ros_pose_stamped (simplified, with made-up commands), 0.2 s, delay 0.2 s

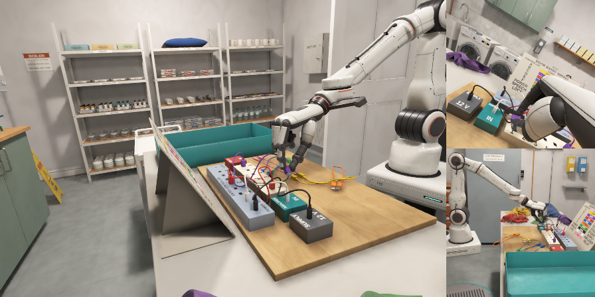R 621 -129 135, 34 4 -94, 90 -29 31, 1, tips 23 50 176, 23 81 178, 9 64 89, -14 61 80, -31 60 72. Base. Camera 1134 312 388, -53 -80 -29, -82 57 -6
pose: {position: {x: 0.6208, y: -0.1288, z: 0.1347}, orientation: {x: 0.789, y: 0.590, z: 0.148, w: 0.088}}
gripper: {position: 0.0008}
thumb: {thumb_x: 0.0229, thumb_y: 0.0502, thumb_z: 0.1763}
index: {index_x: 0.0226, index_y: 0.0809, index_z: 0.1780}
middle: {middle_x: 0.0093, middle_y: 0.0637, middle_z: 0.0886}
ring: {ring_x: -0.0143, ring_y: 0.0610, ring_z: 0.0796}
little: {little_x: -0.0311, little_y: 0.0597, little_z: 0.0720}
base: {forward: 0.0000, left: 0.0000, turn_left: 0.000}

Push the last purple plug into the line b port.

pose: {position: {x: 0.6663, y: -0.1634, z: 0.1547}, orientation: {x: 0.784, y: 0.583, z: 0.002, w: 0.213}}
gripper: {position: 0.0000}
thumb: {thumb_x: 0.0239, thumb_y: 0.0682, thumb_z: 0.1703}
index: {index_x: 0.0256, index_y: 0.0629, index_z: 0.1710}
middle: {middle_x: 0.0093, middle_y: 0.0636, middle_z: 0.0884}
ring: {ring_x: -0.0149, ring_y: 0.0608, ring_z: 0.0790}
little: {little_x: -0.0305, little_y: 0.0596, little_z: 0.0720}
base: {forward: 0.0000, left: -0.0001, turn_left: 0.000}
